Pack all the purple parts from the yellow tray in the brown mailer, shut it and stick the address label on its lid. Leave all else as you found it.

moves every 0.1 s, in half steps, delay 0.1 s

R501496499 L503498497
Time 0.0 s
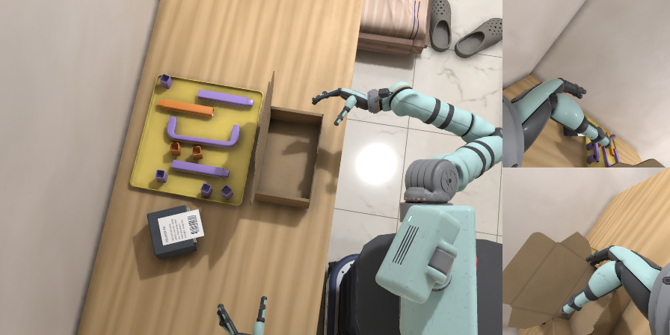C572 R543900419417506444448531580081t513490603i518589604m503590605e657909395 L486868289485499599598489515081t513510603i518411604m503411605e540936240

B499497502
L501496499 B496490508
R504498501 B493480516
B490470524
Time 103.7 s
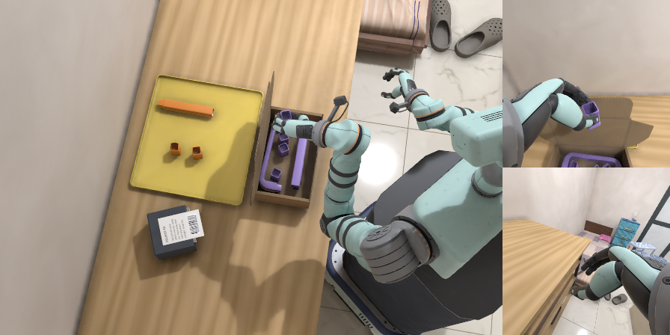C572 R586908440449583524522485596033t513516604i518562605m504562605e669910406 L515870402475572564596513524020t512476604i517444605m503444605e547905340

L502600486494492489500e508524429
L501598484494492489500e504516433
L498598485495492488500e501512439
L494594483495490488500e502508448
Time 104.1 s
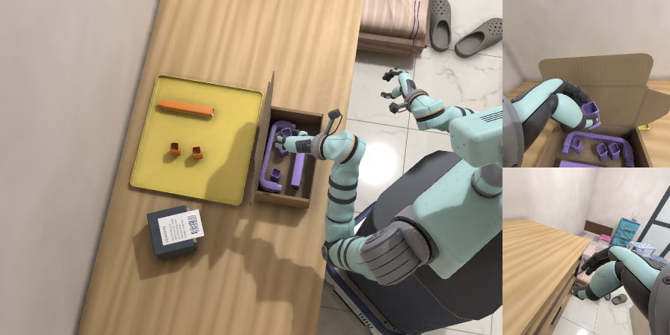C572 R586908439449583524522485596033t513516604i518562605m504562605e669911406 L516894399476577559595506530020t512476604i517444605m503444605e548911324

L495580485495492490500e501504460
L497556489495496493500
L498532493498498496500
L500514497499498499500
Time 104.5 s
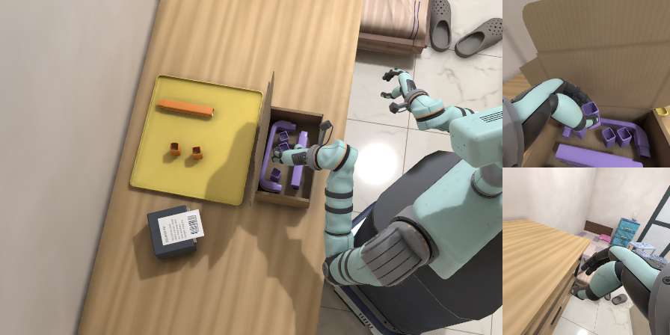C572 R586908439449583524522485596033t513516604i518562605m504562605e669911406 L514912396479581555594501535020t512476604i517444605m503444605e549912314

hold
hold
hold
hold
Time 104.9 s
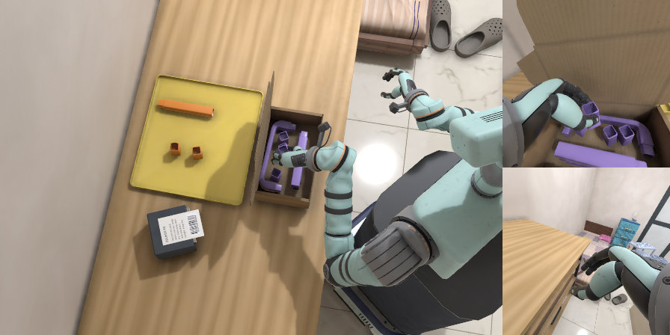C572 R586908439449583524522485596033t513516604i518562605m504562605e669911406 L514914396479581554593501536020t512476604i517444605m503444605e549912314

hold
L500498497
hold
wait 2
L490518499500504500500
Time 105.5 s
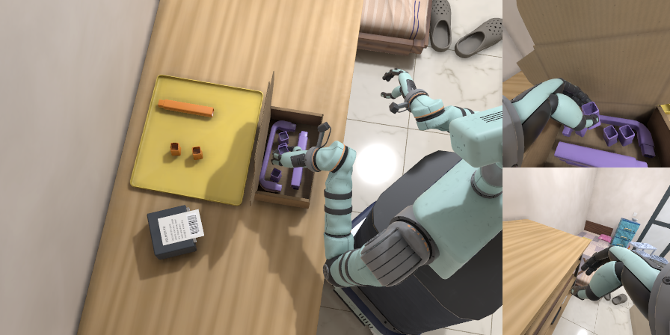C572 R586908439449583524522485596033t513516604i518562605m504562605e669911406 L514914396479581554593500536020t512476604i517444605m503444605e549912313

L480540501500508500500
L483554498e463490466
L490562496501504499500
L497558497e495498479
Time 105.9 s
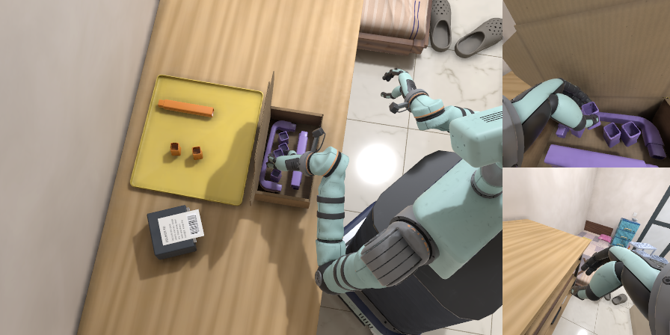C572 R586908439449583524522485596033t513516604i518562605m504562605e669910406 L511924396481581555595501532020t512476604i517444605m503444605e543911309

L501548499e514504488
L501536499
L501524499
L501512499
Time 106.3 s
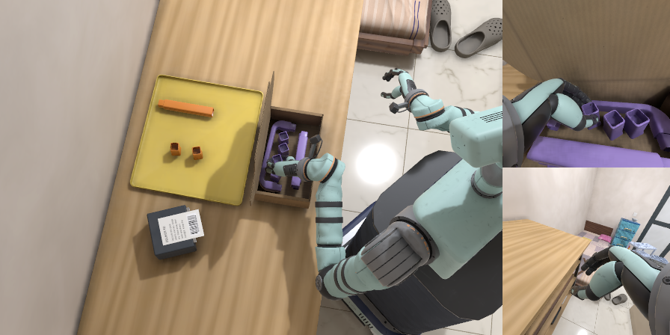C572 R586908439449583524522485596033t513516604i518562605m504562605e669910406 L510935396481581556595500532020t512476604i517444605m503444605e544911305

hold
hold
Lt501491498i500506499m500504499
Lt500499500i499500500m500501500
Lt500501500i500499500m500499500
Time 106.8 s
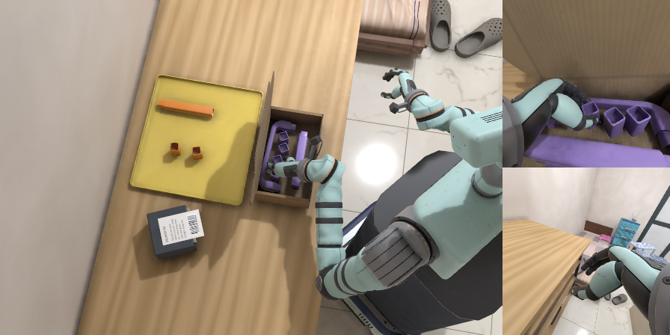C572 R586908439449583524522485596033t513516604i518562605m504562605e669910406 L511936396482581556595500532020t512477604i517444605m503444605e544910305

Lt500501500i500498500m500498500
Lt500501500i500498500m500497500
Lt500502500i500497500m500497500
Lt500505500i500496500m500496500
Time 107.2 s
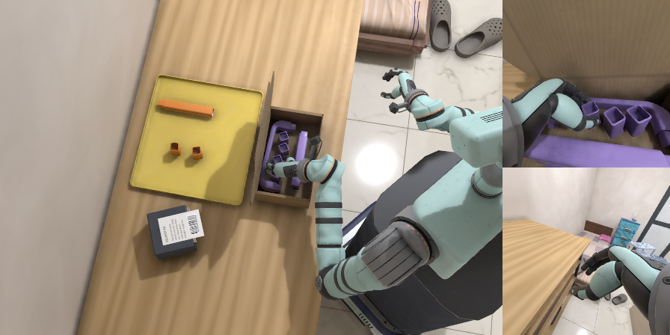C572 R586908439449583524522485596033t513516604i518562605m504562605e669910406 L510936396482581556595500532024t512479604i517442605m503441606e544910305

hold
hold
hold
L501484499
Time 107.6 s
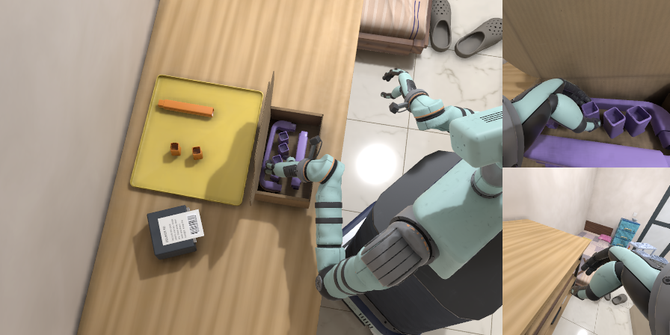C572 R586908439449583524522485596033t513516604i518562605m504562605e669910406 L510936396482581556595500532033t512483604i517438605m503438606e544910305

L501460499
L507440501500504503500
L517428505503510506500e498500509
L529420513503516508500e492498512
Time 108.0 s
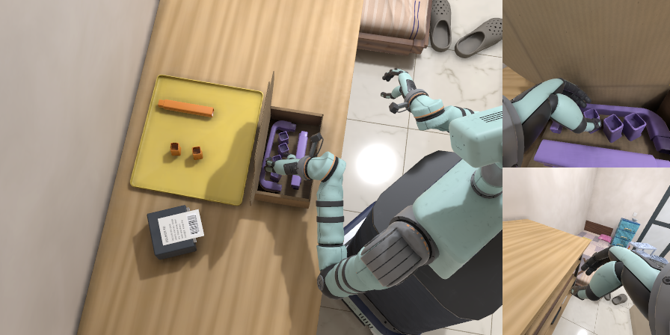C572 R586908439449583524522485596033t513516604i518562605m504562605e669910406 L511928396482581556595501530033t512483604i517438605m503437606e545911306

L541412518503520508500e498500523
L546408523505522507500e505502534
L547406526505522507500e505500545
L541404526506522508500e501496552
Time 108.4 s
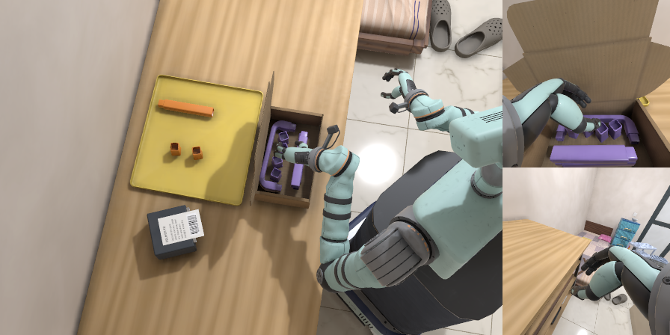C572 R586908439449583524522485596033t513516604i518562605m504562605e669911406 L519909400486578561599505516033t512483604i517438605m503437606e545911311

L533400530507524507500e494492557
L516400533509528505500e470482560
L496400534510532507500e449472554
L473406535510534507500e434464543
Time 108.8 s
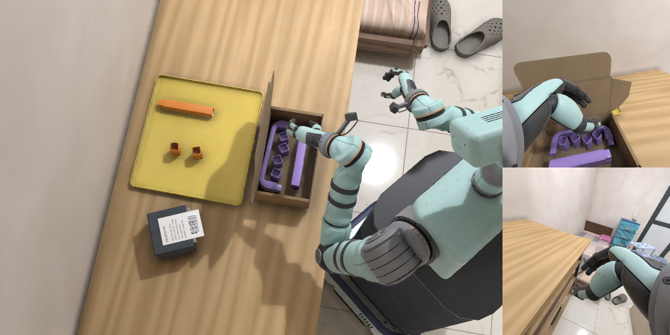C572 R586908440449583524522485596033t513516604i518562605m504562605e669910406 L526888407494575566599510498033t512483604i517438605m503437606e542909324

L455412535510534509500e419456527
L441422533509534511500e407446507
L427430533509536511500
L415444534508534510500
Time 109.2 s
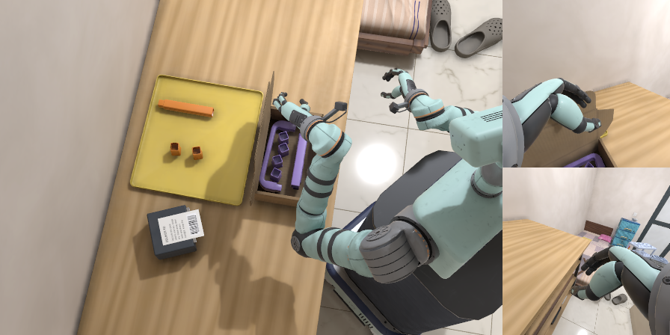C572 R586908440449583524522485596033t513516604i518562605m504562605e669911406 L517869416507570571595518473033t512483604i517438605m503437606e525899331

L407458534506530508500
L401472535506526503500i501500500
L400484536506524500500
L412492531506518500500
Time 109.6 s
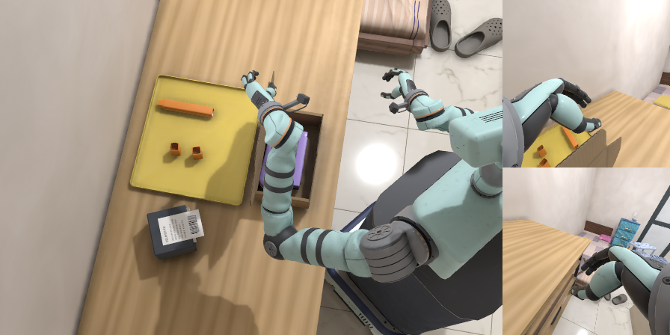C572 R586908439449583524522485596033t513516604i518562605m504562605e669911406 L498859424521569570584523451033t512483604i517438605m503437606e509886328

L433496520504512498500
L460498512503506500500
L482498505
L494500500500500500500
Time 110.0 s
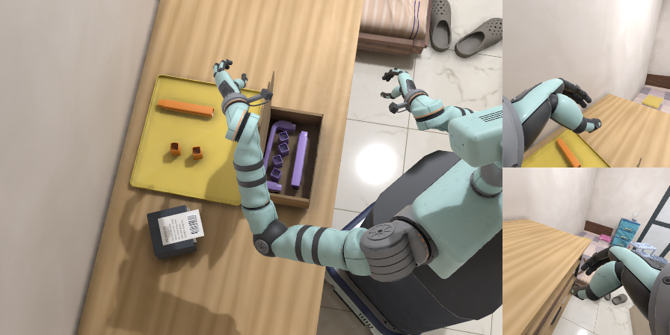C572 R586908439449583524522485596033t513516604i518562605m504562605e669911406 L483858430530567568578524443033t512484604i518438605m503437606e504879328

hold
hold
hold
hold
B500499503
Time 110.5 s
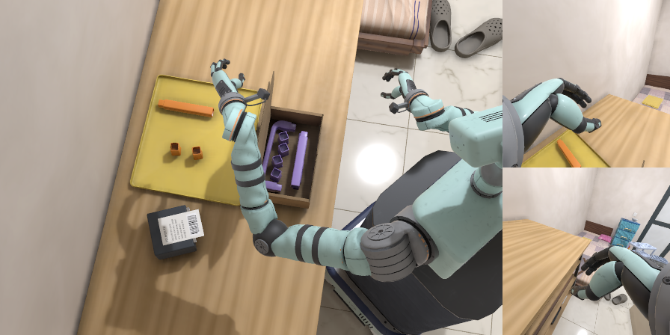C572 R586908439449583524522485596033t513516604i518562605m504562605e669911406 L482859430530567568578524443033t512484604i518438605m503437606e504879329

B498495511
B497489523
B496484535
B494479546
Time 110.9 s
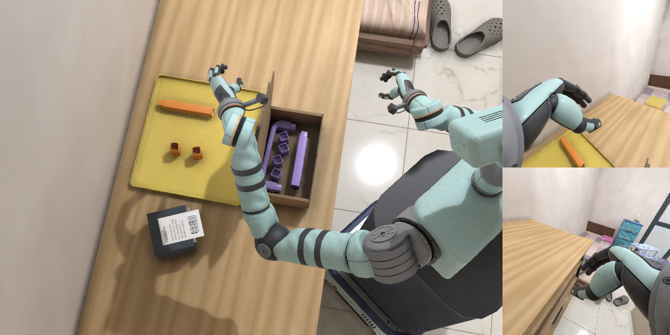C572 R584908439449583523519485597033t513516604i518562605m504562605e669911409 L481859427528566569580524445033t512484604i518438605m503437606e507879325

B493474556
B493471563
B493469569
B492467573
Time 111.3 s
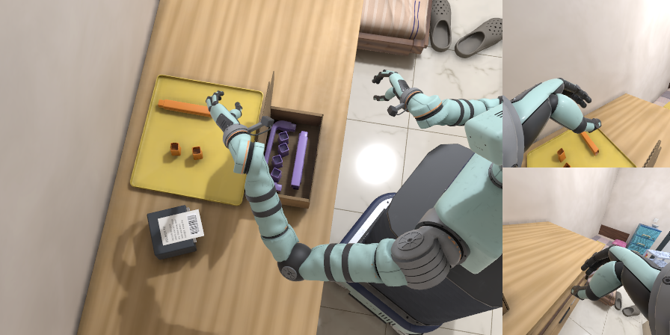C572 R579908437445583514502485599033t513516604i518562605m504562605e667910421 L479858407515567573588524460033t512484604i518438605m503437606e521879312

B492466575
B492466575
B492467572
B493469567
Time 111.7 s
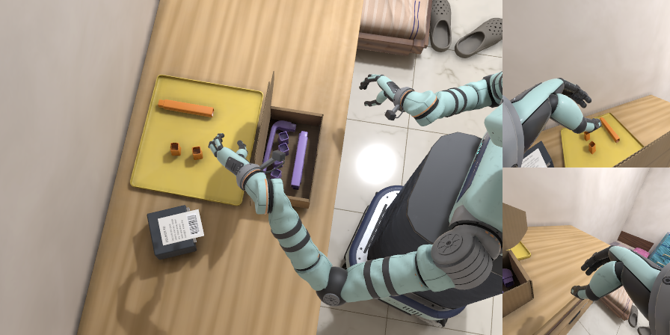C572 R571908433444583501479485597033t513516604i518562605m504562605e661911437 L481859380498567575595524481033t512484604i518438605m503437606e543879298

B493472561
B494476553
B495480543
B496485532
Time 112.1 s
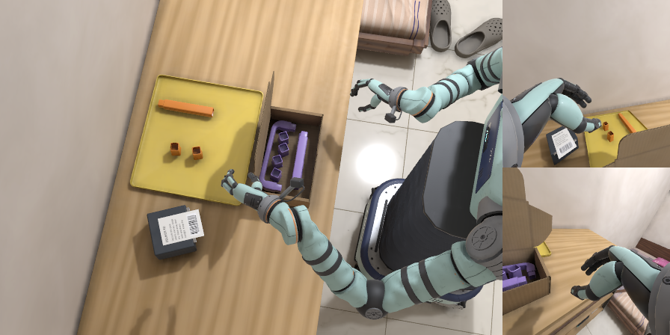C572 R565908428445583490461485591033t513516604i518562605m504562605e653911450 L487859360484567573597524499033t512484604i518438605m503437606e564879290

B497491520
B499496508
hold
hold
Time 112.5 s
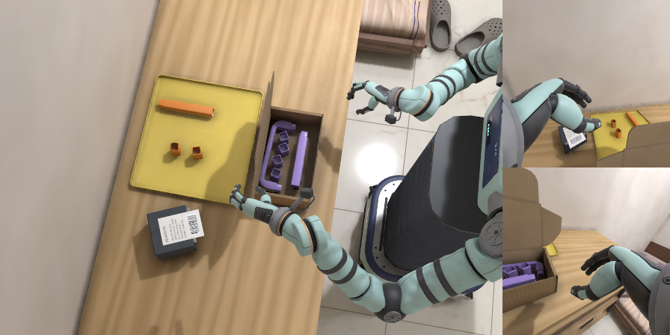C572 R564908427445583486455485588033t513516604i518562605m504562605e649911454 L491858353479567571597524506033t512484604i518438605m503437606e572879289

hold
hold
hold
R501502501 L503502503
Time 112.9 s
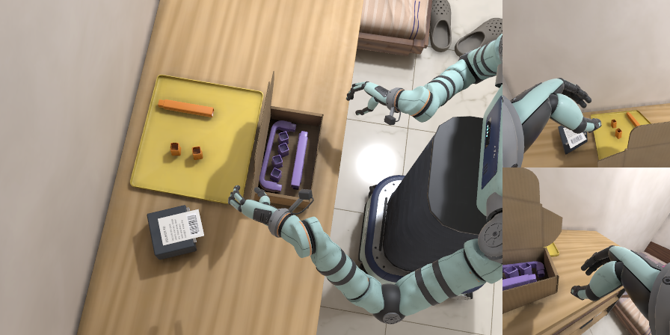C572 R564908426445583486455485588033t513516604i518562605m504562605e649911454 L490859353479567572597524506033t512484604i518438605m503437606e572879289

R501518501e497518500 L501518501e495508485
R503534500e496540499 L500536500e492520474
R500546500e496550499 L499548499e490532475
R500550500500500500500e499546501 L500548500500500500500e492534476
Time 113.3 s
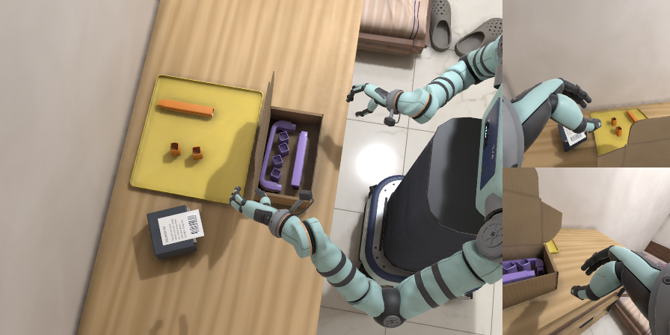C572 R564913426446583486455485588033t513516604i518562605m504562605e650915454 L490864353479567571597524506033t512484604i518438605m503437606e571882286

R503546500e499544501 L501544501e493532478
R503538500e496544499 L504536501e491528481
R503526500e493544496 L506524500e486522479
R503512500e490540493 L506508500e486512479
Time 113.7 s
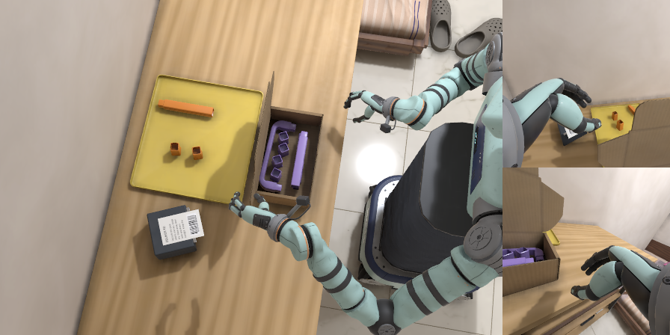C572 R564924426446583486455485588033t513516604i518562605m504562605e650925454 L490875353479567571597524506033t512484604i518438605m503437606e570889281

R501500501 L506496500e491498486
hold
hold
hold
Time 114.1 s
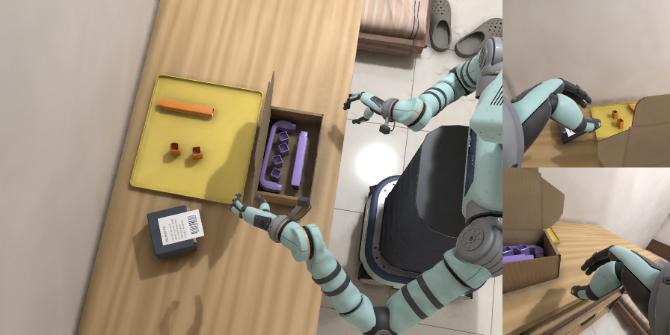C572 R563925426446583486455485588033t513516604i518562605m504562605e648930453 L490876353479567571597524506033t512484604i518438605m503437606e568890277

hold
R481482494506496500500t500494500i500506500m500506500 L500504503t501498500i500501500m500501500
R461460486514490499500t500489500i500511500m500511500 L501508501t501493499i499504499m500503499
R448446480520486496500t500484500i500516500m500515500 L500510500t500498500i500501500m500501500
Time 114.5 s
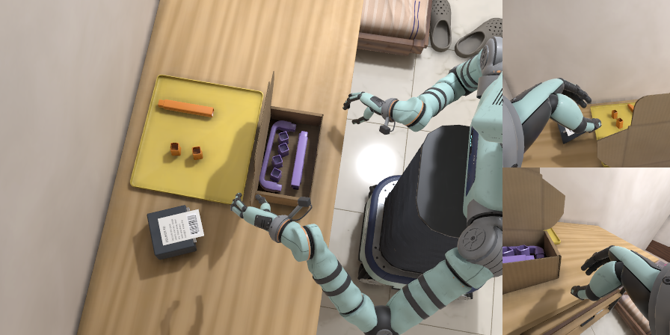C572 R562924426446583487454483587036t513515604i518563605m504563606e646930452 L490876353479567571597524506033t512483604i518438605m503438606e568890278

R438434476522484496500t500483500i500517500m500517500e399488471 L501512501501502501500t500501500m500501500
R434428475524482497500t500483499i500513500m500517500e393478476 L504514501
R434426478525482499500i500507499e397470480 L504514501
R438424479524480500500i500505499e404462486 L503516503
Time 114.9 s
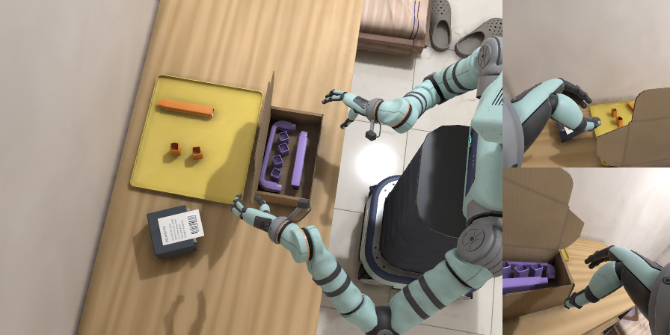C572 R548910421449586495443471577077t513495605i518584606m504584606e625928445 L490880353479566572597524505030t513482604i518439605m503439605e569892278

R441420479523480502500e409454493 L503518503
R444418482521480503500e415448501 L503520503
R445418483521478503500e421444507 L504520504
R447416484523478505500e426438514 L504516504
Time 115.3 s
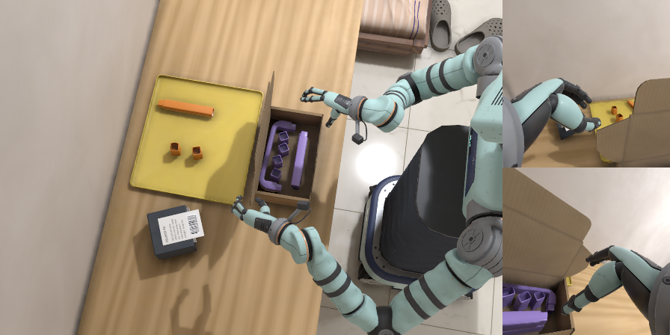C572 R534893416450586504433458561081t513490603i518588605m504589606e604918442 L490885353479566572597524505030t513482604i518439605m503439605e571895278

R444418484523478505500e430430520 L503514503
R437426486523476502500e433422529 L503514503
R429436487523476499500e439416534 L503512503
R419456488517474494500e449416535 L503510503
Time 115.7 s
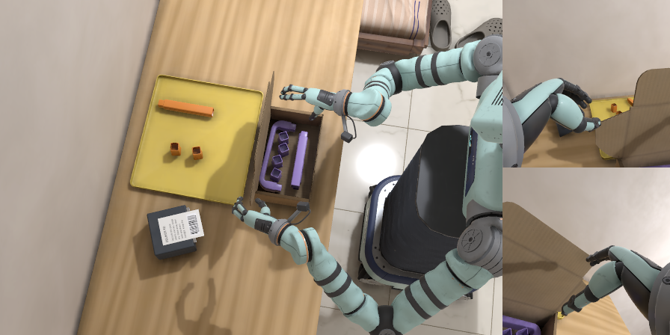C572 R520876412448585510424448540081t513490603i518588605m504589606e588903445 L491889354479566572597524505030t513482604i518439605m503439605e573897278

R416474491511474488500e461422532 L503508503
R433486496505480488500e473440521 L503506503
R453494498501486493500 L501504501
R476498500500492497500
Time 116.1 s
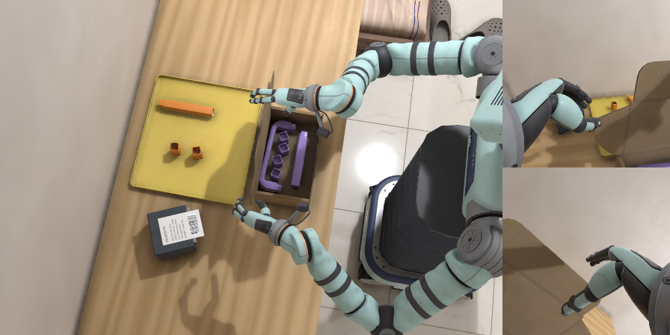C572 R503870410453588511415452521081t513490603i518588605m504589606e579886450 L490891354479566572597524505030t513482604i518439605m503439605e573899279

R493498502
hold
hold
L503498503
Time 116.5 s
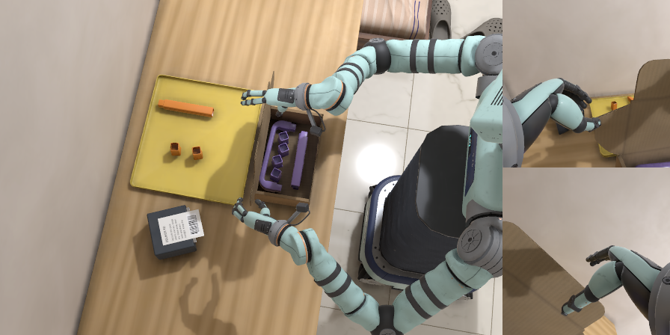C572 R499870409454588510414453518081t513490603i518588605m504589606e578884450 L490892354479566572597524505030t513482604i518439605m503439605e573899279

hold
R503500503
hold
hold
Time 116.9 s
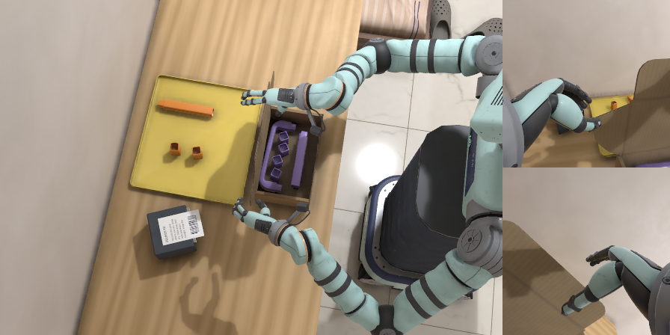C572 R499870410454588509414453518081t513490603i518588605m504589606e578884451 L490892354479566572597524505030t513482604i518439605m503439605e573899279

hold
R503524503
R503554503500498500500
R503566500
R506566500500500506500e522530520
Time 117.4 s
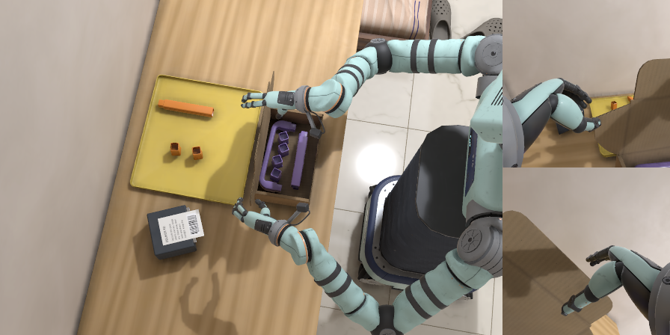C572 R499876410454588509413453517081t513490603i518588605m504589606e580887452 L490892354479566572597524505030t513482604i518439605m503439605e573899279

R514548499502500515500
R524528497504500525500
R528518496506500532500
R528518496507500534500
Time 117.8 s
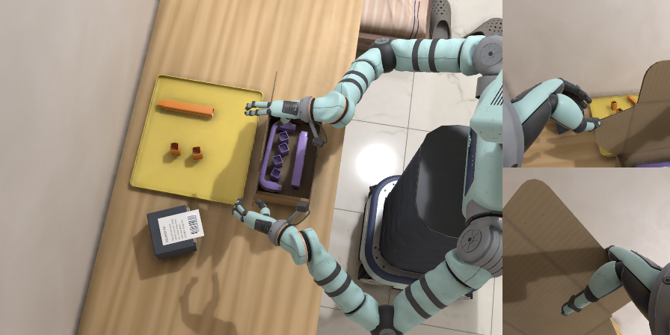C572 R502887409444582511419443516081t513490603i518588604m504589606e585894456 L490892354479566572597524505030t513482604i518439605m503439605e573899279

R524526497507500534500
R517534499507500536500i500501500
R507544501509500535500e525520520
R501546501509500535500e521516516
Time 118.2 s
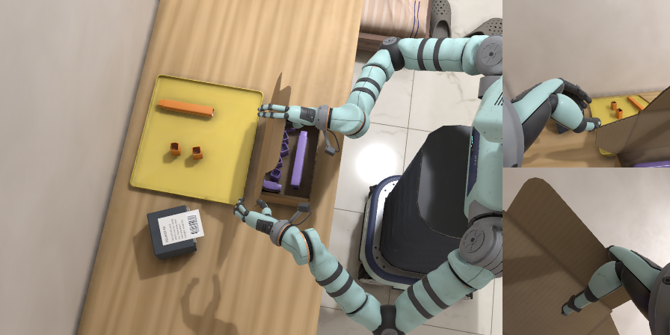C572 R508889408424563514438423513081t513490603i518589604m504589606e592901460 L491892354479566572597525505030t513482604i518439605m503439605e573899279

R500540503509500538500e519516506
R501534501509500538500e515516498 L503494500
R499532501507500536500e510514492
R494530503506500535500e503510484
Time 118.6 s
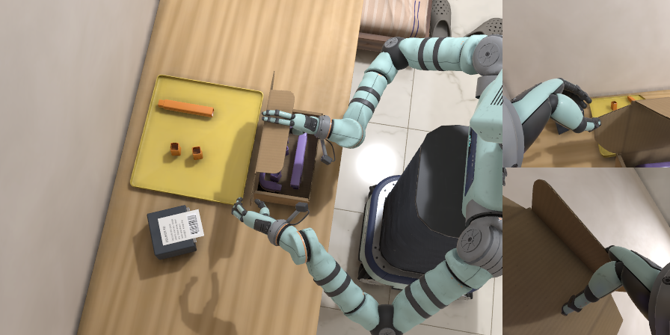C572 R507897408410540518461408508081t513490603i518590604m504589606e596904462 L490892354479566572597524505030t513482604i518439605m503439605e573899279

R492524503504500528500
R492518503505500518500
R496506502501500501500i500495502
R501492501498500487500i500493503m500494501
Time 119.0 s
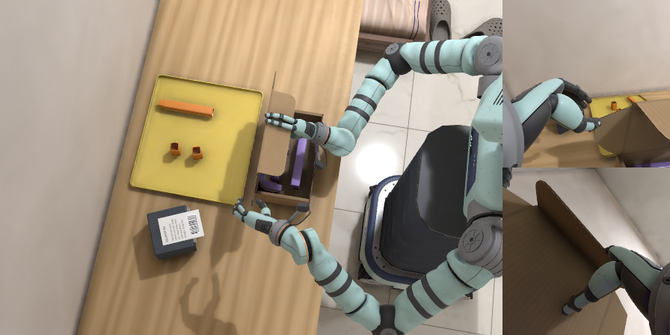C572 R506901408404520518481402504081t513490603i518595602m503594605e597906459 L491892354479566572597524505030t513482604i518439605m503439605e573899279

R506482503496500478500i500491503m500493501
R507474501494500471500i500492503m500494500
R510466501493502469500i500493502m500495500
R515460498494502471500m500498500
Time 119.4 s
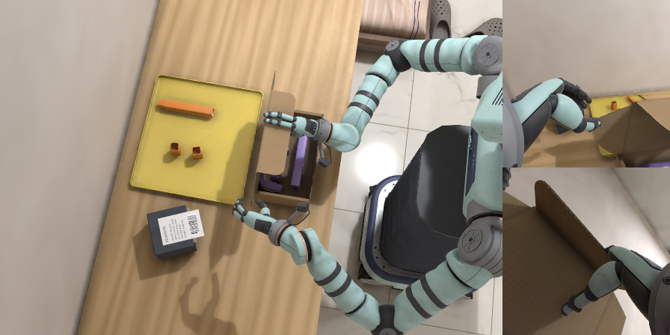C572 R507899408408535517466406507081t513489603i518588604m503589605e597905462 L490892354479566572597524505030t513482604i518439605m503439605e573899279

R525456496496500472500m500502500e490490502
R534450495495500476500i500501500e490492499
R544448494496500483500i500503499
R551450492500500492500i500504499m500501500
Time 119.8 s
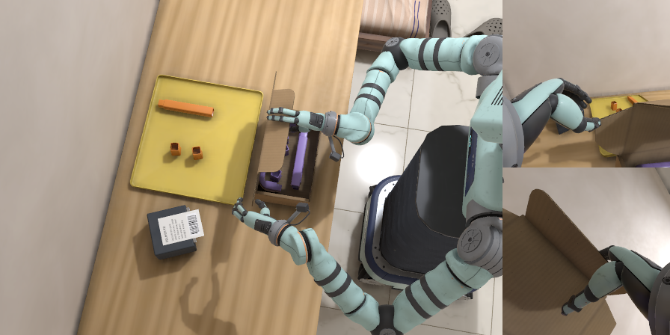C572 R512890407418555516446416511081t513490603i518585605m503589605e596904462 L490892354479566572597524505030t513482604i518439605m503439605e573899279

R542458492500500497500
R529470494500500497500
R517484499
R508492500
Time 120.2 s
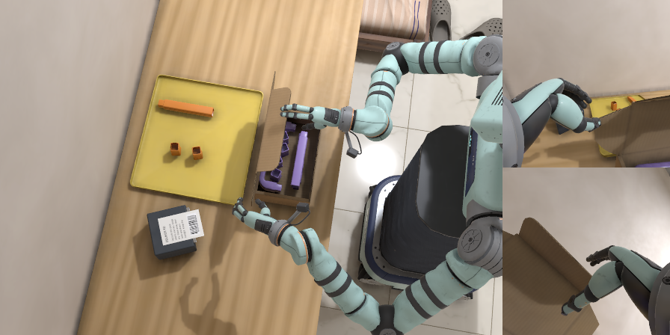C572 R521882405421559515442419511081t513490603i518589604m503589605e596906459 L491892354479566572597524505030t513482604i518439605m503439605e573899279

hold
hold
hold
R504488520491500495500t500510501i500495501m500494500
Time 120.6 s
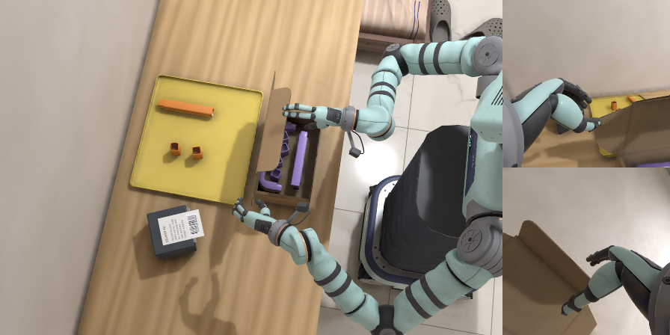C572 R522881405421559515442419511081t513490603i518589604m503589605e596907458 L490892354479566572597524505030t513482604i518439605m503439605e573899279

R502478540481500488500t500515501i500489501m500488500e505496515
R500472557475500483500t500514500i500487500m500488500e507492522
R496470570472498480500t500512500i500489500m500488500e510494525
R495476574469494480500t500513500i500489500m500488500e514494532
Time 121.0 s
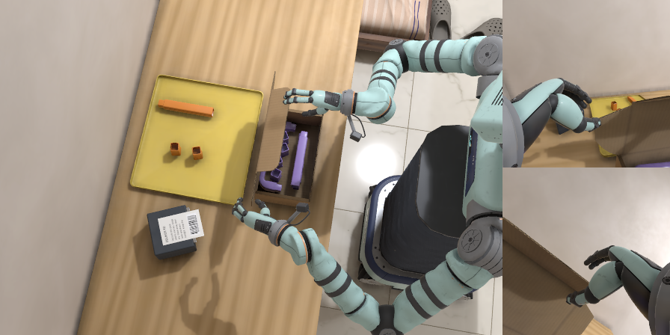C572 R522877414427569505434428522059t513505604i518576605m503577605e598906461 L490892354479566572597524505030t513482604i518439605m503439605e573899279

R494484575468494482500t500507500i500488500m500488500e518492540
R490496577469492483500t500506500i500489500m500489500
R484508577468490485500t500504500i500495500m500495500
R480520576467490486500i500497500m500496500 L503494500
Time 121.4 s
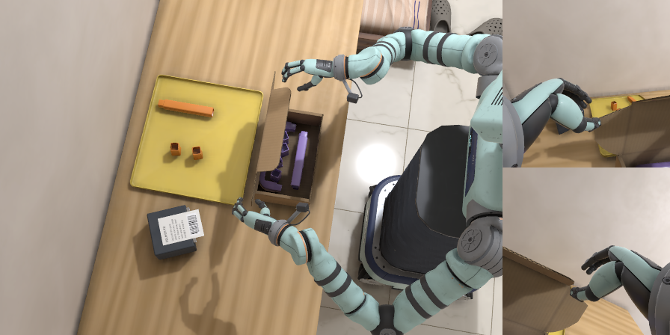C572 R519876430438577483423445533036t513514604i518562605m503563605e602904470 L490892354479566572597524505030t513482604i518439605m503439605e573899279

R477534573465492488500t499500500i500499500m500500501
R475542566466492490500t500504499i500495499m500498499
R474546555467492492500t500501500i500499500m500499500
R478546542466492493500t501504500i500498500m500498500
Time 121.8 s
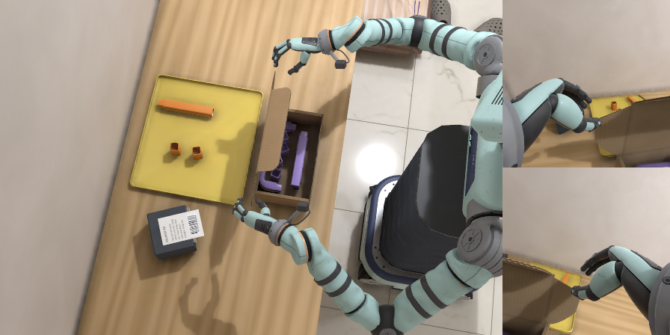C572 R514884445448574458416463539030t513518604i518559605m503561605e611904479 L491892354479566572597524505030t513482604i518439605m503439605e573899279

R483544525470492494500t500500501i500502500m500500501 L503500503
R489538501480496498500 L508512512
R492532479490498499500t500499500 L512522522500500503500
R496528472m500500499 L512524522
